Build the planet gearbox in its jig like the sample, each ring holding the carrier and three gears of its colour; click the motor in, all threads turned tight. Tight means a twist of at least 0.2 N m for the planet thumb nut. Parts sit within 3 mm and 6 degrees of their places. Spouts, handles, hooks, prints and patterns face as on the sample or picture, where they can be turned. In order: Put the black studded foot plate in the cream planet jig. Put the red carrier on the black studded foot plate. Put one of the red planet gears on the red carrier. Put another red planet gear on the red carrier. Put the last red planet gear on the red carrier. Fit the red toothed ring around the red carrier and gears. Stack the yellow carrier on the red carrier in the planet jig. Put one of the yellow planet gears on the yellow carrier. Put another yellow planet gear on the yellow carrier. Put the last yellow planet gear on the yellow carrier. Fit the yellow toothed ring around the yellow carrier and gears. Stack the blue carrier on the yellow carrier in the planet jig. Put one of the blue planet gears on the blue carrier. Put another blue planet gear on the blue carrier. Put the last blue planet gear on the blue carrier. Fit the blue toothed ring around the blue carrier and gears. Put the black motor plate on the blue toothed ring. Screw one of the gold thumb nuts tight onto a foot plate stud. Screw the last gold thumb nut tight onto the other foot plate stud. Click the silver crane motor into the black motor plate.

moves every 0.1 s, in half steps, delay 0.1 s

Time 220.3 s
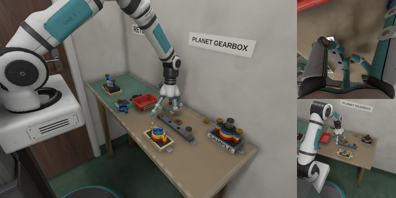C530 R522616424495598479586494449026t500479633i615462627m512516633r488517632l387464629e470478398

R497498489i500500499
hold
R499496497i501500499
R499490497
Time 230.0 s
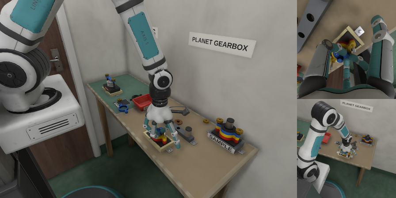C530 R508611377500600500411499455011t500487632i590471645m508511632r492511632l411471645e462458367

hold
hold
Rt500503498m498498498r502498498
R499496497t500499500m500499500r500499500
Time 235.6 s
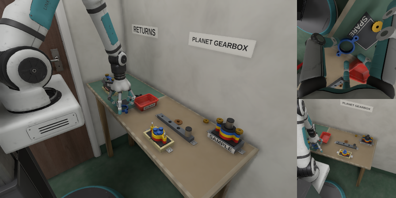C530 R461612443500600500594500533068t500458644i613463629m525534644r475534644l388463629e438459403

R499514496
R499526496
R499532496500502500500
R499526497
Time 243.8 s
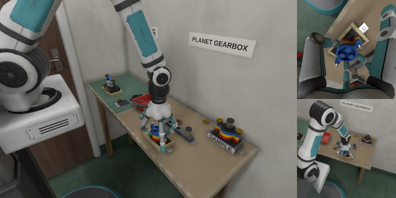C530 R507609380500600500592500540060t500462640i607465634m522531640r478531641l395466636e460457369

R498498499i503499497l496499496
hold
hold
R498500499
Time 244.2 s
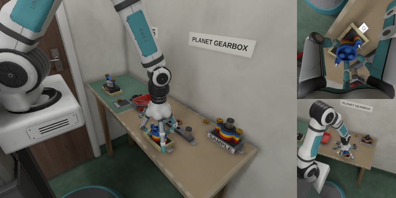C530 R507609380500600500592500540061t500461640i612464630m522531640r478531641l388464629e460457369

hold
hold
R498488499
R498478499t500502498m499499498r500499498
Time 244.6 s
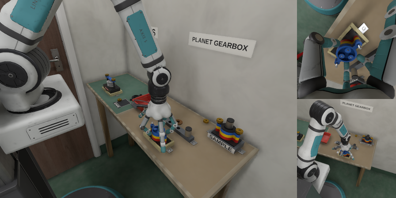C530 R507609381500600500592500540061t500461640i612463629m522531640r478531641l387463629e460457369

R496472505500504500500t500506493m498496494r502496494
R493474515500510500500t500505494m498496494
R488484536500520500500m498496495r503496494
R479494558500532500500t500501499m497497497r503497497
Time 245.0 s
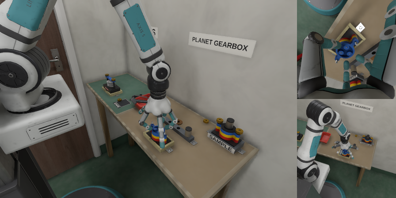C530 R507604382501600500593499537052t500467635i612463629m520528635r480528636l387463629e456454369

R470498585500544500500t500501499
R464498604500550500500t500502499
R462498616502552501500t500503499
R462498618502552501500t500500501i499500501m499498499r501498499l501500501
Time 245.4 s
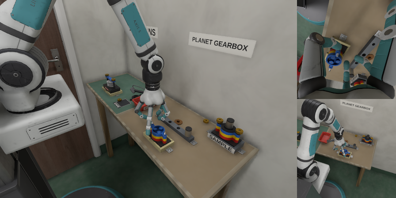C530 R502604396501600499599500512047t500468633i612463629m518525633r482525633l387463629e453454377

R462500618502554501500t500499500i501500500m500499500r500499500l500499500
R461500620502554501500t500499500l500500501
R461498620503552499500t500502498i498501502m499498499r501498499l502501502
R460498617502552501500t500499500i499500500m500500501r500501500l500501500
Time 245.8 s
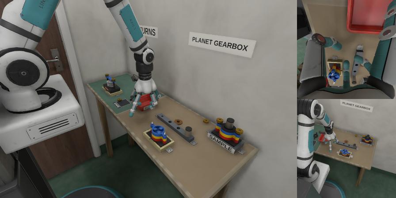C530 R493604425500600499595499469045t500468633i613463629m517524632r483524633l387463629e450456389

R462498618502552501500t500501499i499500501m499499499r501499499l500501500
R462500618502554501500t500501500i502499499m501501500r499501500l496499497
R462502618502554501500m501501500l498499497
R464508612502552501500l497499497
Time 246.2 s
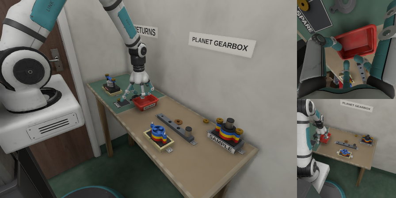C530 R485604451500600499576499435043t500469632i613463629m517523632r483523632l390465632e446461401

R469522595502548501500
R475536576502542501500
R484536549503530499500
R491526527503516499500
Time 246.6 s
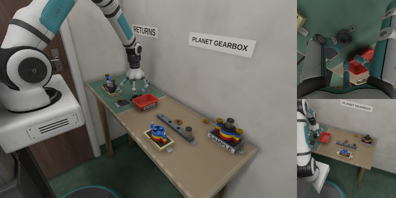C530 R478609472500600499548499413044t500470632i612464630m518524632r482524632l387464629e444470414

R495510509502506501500
R498502499
hold
hold
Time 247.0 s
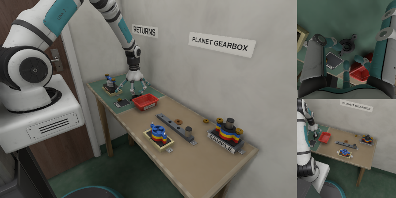C530 R477613476500600500542500409044t500470632i612464630m518524632r482524632l387464629e444473417

hold
hold
R501496498
hold
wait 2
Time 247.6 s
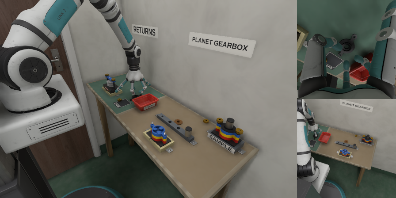C530 R477612476500600500542500409044t500470632i612464630m518524632r482524632l387464629e444473417

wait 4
R499500497
R499508497
R499516497
R499526497500502500500
R499532497
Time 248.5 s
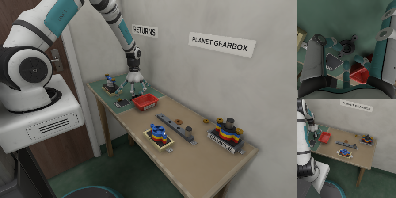C530 R477615476500600500542500409044t500470632i612464630m518524632r482524632l387464629e445475418

R499526496
R501514498t500502500m499499500r501499500
R499508497t500506500m497496500r503497500
R499506497
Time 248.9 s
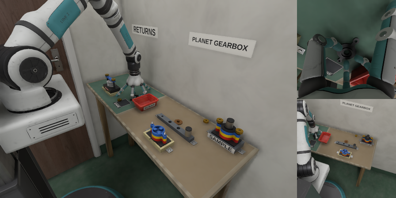C530 R477620476500600500541500409043t500471632i612464630m517524632r482524632l387464629e446478420

Rt500505500m497496500r503496500
Rt500504500m497496500r503496500
Rt500504500m497496500r503496500
Rt500504500m497496500r503496500
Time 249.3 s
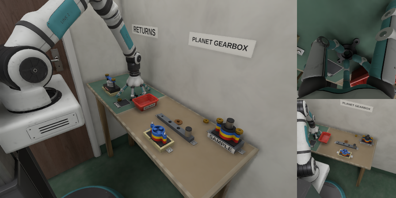C530 R477621476500600500541500409032t500477632i612464630m514520632r486520632l387464629e446479420

Rt500500499m500499499r500499499
Rt500503498i499500500m498498498r502498498l503501503
Rt500503497i498501502l506501505
Ri497501503m498497498r502497498
